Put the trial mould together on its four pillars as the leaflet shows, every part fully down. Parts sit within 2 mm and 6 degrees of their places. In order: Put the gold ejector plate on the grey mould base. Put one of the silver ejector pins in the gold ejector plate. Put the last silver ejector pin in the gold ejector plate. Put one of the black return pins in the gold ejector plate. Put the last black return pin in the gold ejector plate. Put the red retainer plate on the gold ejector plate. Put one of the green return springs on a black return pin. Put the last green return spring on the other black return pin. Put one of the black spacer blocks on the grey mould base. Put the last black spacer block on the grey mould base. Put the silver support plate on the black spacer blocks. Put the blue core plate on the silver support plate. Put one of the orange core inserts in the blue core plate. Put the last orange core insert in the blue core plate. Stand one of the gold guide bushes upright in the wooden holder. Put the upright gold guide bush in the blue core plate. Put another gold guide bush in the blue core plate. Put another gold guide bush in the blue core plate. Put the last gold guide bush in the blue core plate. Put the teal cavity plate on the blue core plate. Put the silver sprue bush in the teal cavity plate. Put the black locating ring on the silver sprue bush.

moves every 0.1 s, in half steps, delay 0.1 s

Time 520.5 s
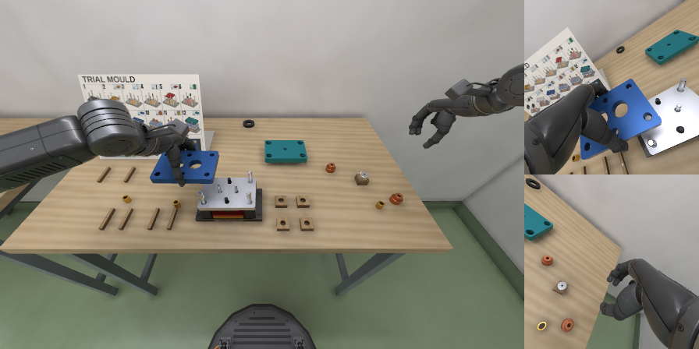C548 R612581356500600500501500600043t515518624i523575625m506575625r490540566l479539560e634540257 L454593341514599498499498400096t515506624i521386618m504385620r487385616l472391599e377552278 E500546

L600480461
L587498468
L561522475
L531536487e529514523
L508534494t499472502i499517505e510514508
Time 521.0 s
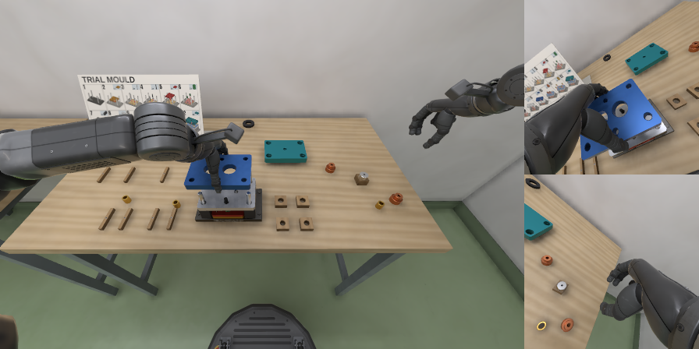C548 R612581356500600500501500600043t515518624i523575625m506575625r490540566l479539560e633540257 L476592334513599498499498400096t516506624i521386618m504386620r487385616l472391599e391551295 E500546

L498518498e500508500
L498504498e500504500
L498496498
hold
hold
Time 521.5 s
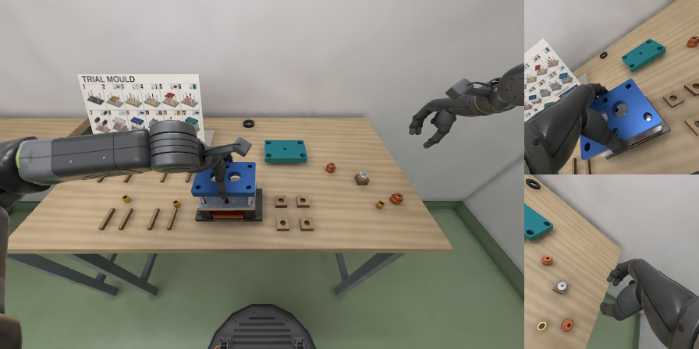C548 R612581356500600501501499600043t515518624i523575625m506575625r490540566l479539560e634540257 L478598333514599498499498400096t515506624i520386618m504386620r487385616l472391599e393554296 E500546

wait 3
L496494498
hold
L496494496
hold
hold
